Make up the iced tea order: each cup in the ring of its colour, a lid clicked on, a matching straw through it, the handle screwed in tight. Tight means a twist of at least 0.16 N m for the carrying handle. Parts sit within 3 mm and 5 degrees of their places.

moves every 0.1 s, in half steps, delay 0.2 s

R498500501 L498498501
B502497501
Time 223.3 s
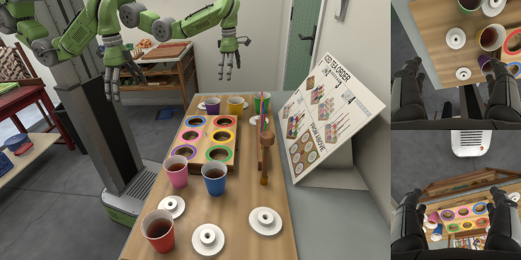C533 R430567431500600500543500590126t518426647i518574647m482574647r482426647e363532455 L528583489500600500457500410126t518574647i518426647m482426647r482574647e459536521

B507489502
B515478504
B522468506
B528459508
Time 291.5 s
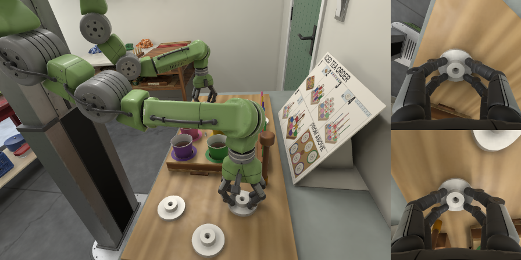C533 R516621346500600500405500530030t518477646i518523646m482523646r482477646e442544363 L496621493500600500595500532032t519524647i518476647m482476647r482524646e422559472

Rt500504500i500496500m500496500r500504500
Rr500504500
Rt500503499i500495499m500495499r500504499
Rt500506498i500490497m500490497r500509497
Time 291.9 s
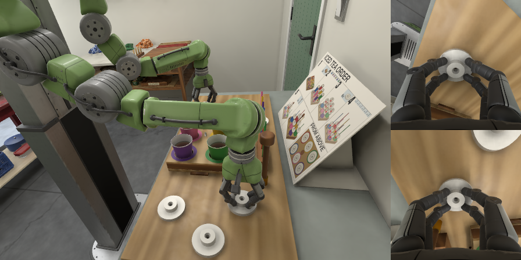C533 R516621346500600500405500530020t518482646i518518646m482518646r482482646e442544363 L496621493500600500595500532032t519524647i518476647m482476647r482524646e422559472

R498496501i500490496m500490496
R498478501t500507498m500491497r500509498
R496456502r500508498
R490422507t500507498i500493498m500491497r500509497
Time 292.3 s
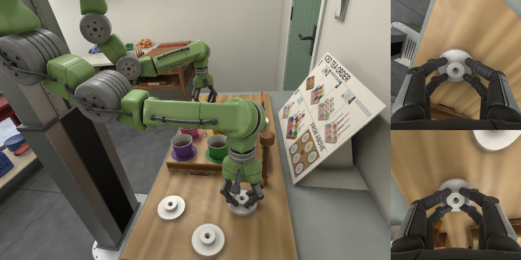C533 R516621346500600500405500530013t518485646i518513646m482514646r482485645e442544363 L496621493500600500595500532032t519524647i518476647m482476647r482524646e422559472

R481398517
R472392530t500505498r500508497
R461402546t500503499i500495499m500494498r500505498
R455416566t500502499i500497499m500496499r500503499
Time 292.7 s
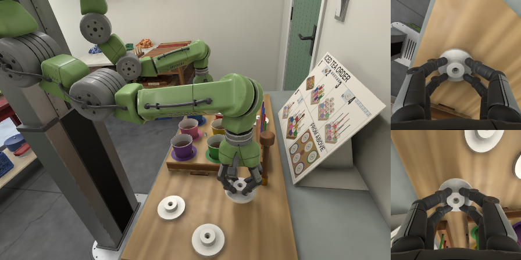C533 R515606348501600500405501530012t519486646i518514646m482514646r482486646e438543365 L496621493500600500595500532032t519524647i518476647m482476647r482524646e422559472

R456432583t499501499i500498499m500498499r500502499
R463450602t499500500i500499500m500499500r500501500
R472464613i501500500
R488478611t500504499i500496499m500494498r500505498
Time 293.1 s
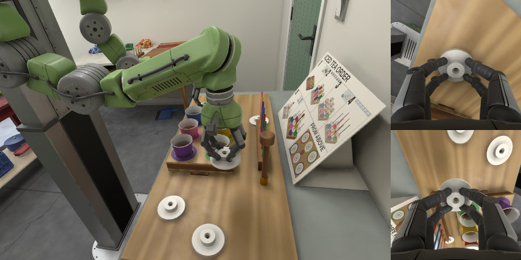C533 R506588361502600500405502530013t519485646i518514646m482514646r482485646e430540370 L496621493500600500595500532032t519524647i518476647m482476647r482524646e422559472

R501488594i500495498r500506497
R505496566t500503499i500496499m500495498r500504498
R504498538t500501499i500498499m500497498r500502499
R500498515i500499499m500498499r500501500
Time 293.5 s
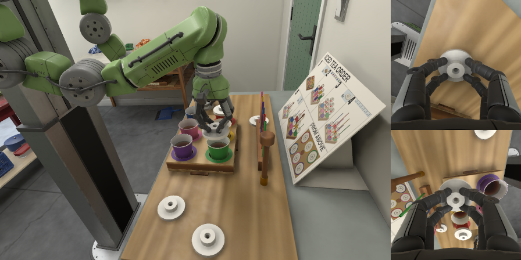C533 R503582383501600499405501530013t519485646i518514646m482514646r482485646e429539377 L496621493500600500595500532032t519524647i518476647m482476647r482524646e422559472

Ri500499500
Rt499504498i500495498m500494498r500506498
Rt499508497i501489496m501489496r501511496
Rt499508497i501488495m501487495r501513495
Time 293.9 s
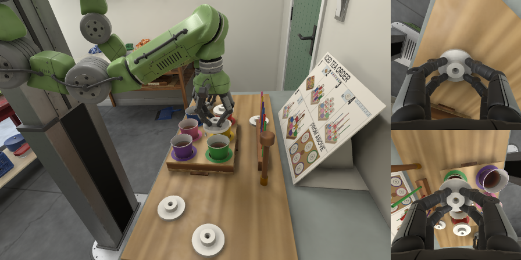C533 R504582388500600500405500530014t519485646i518514646m482514646r482485646e430539378 L496621493500600500595500532032t519524647i518476647m482476647r482524646e422559472

hold
hold
R497512499i501490497m501489496r501511496
R499528498i501490497m501489496r501510496
R499540498
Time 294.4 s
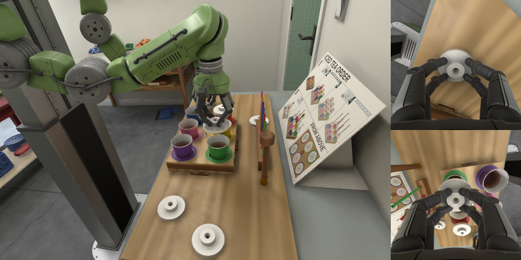C533 R504582388500600500405500530011t518486645i518513645m482513646r482486645e430539378 L496621493500600500595500532032t519524647i518476647m482476647r482524646e422559472

R499546498
R499544498t500506498i501492497m501491496r501509497
R499536498t500505498i501493497m501492497r501508497
R497526499i501493497m501492497r501507497
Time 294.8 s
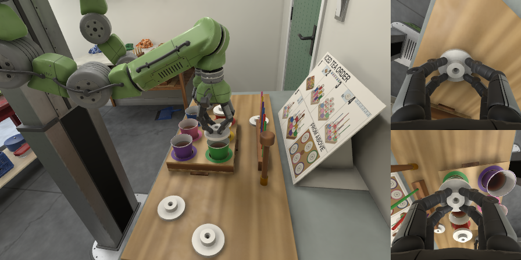C533 R504590388500600500405500530011t518486645i518513646m482513646r482486645e429543378 L496621493500600500595500532032t519524647i518476647m482476647r482524646e422559472

R496518500t499504499i501494498m501493498r501507498
R497512499i501494498m501493498r501506498
R497512499m501493497r501507497
R497514499i501495498m501494497r501506498
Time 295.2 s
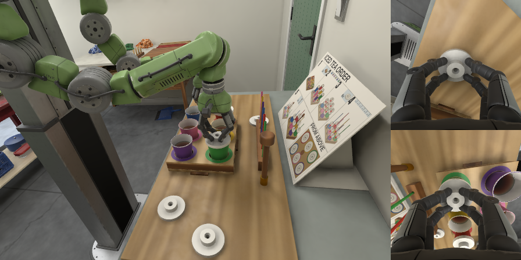C533 R504596388500600500405500530012t519486646i518513646m482514646r482486645e429545378 L496621493500600500595500532032t519524647i518476647m482476647r482524646e422559472

R497518499t500503499i501497499m501495498r501504499
R497526499t500502499i501497499m501496499r501503499
R496532500t500504499i501493498m501492498r501507498
R496534500t500507497i500489496m500488496r500510496
